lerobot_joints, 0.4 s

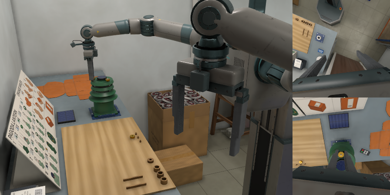R joints 102 63 -110 57 -81 85 5, 621 -682 230, 0 0 -100, -20 -98 0, 24. L joints 126 72 -99 106 -72 110 -111, 478 476 438, 0 0 -100, -54 84 0, 128. Torso joints 764. Base. Camera 748 1001 770, -24 -90 -38, -96 27 -2
{"right_j1.pos": 101.7, "right_j2.pos": 63.1, "right_j3.pos": -109.5, "right_j4.pos": 57.3, "right_j5.pos": -80.8, "right_j6.pos": 85.3, "right_j7.pos": 4.7, "right_grip.pos": 18, "left_j1.pos": 126.2, "left_j2.pos": 72.3, "left_j3.pos": -99.5, "left_j4.pos": 106.4, "left_j5.pos": -72.1, "left_j6.pos": 110.3, "left_j7.pos": -110.5, "left_grip.pos": 100, "t1.pos": 763.8, "forward.pos": 0.0, "left.pos": 0.0, "turn_left.pos": 0.0}

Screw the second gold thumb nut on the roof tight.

{"right_j1.pos": 102.6, "right_j2.pos": 63.1, "right_j3.pos": -111.4, "right_j4.pos": 56.8, "right_j5.pos": -79.7, "right_j6.pos": 84.9, "right_j7.pos": 43.9, "right_grip.pos": 0, "left_j1.pos": 126.1, "left_j2.pos": 72.3, "left_j3.pos": -99.5, "left_j4.pos": 106.4, "left_j5.pos": -72.1, "left_j6.pos": 110.3, "left_j7.pos": -110.6, "left_grip.pos": 100, "t1.pos": 764.2, "forward.pos": 0.0, "left.pos": 0.1, "turn_left.pos": 0.0}
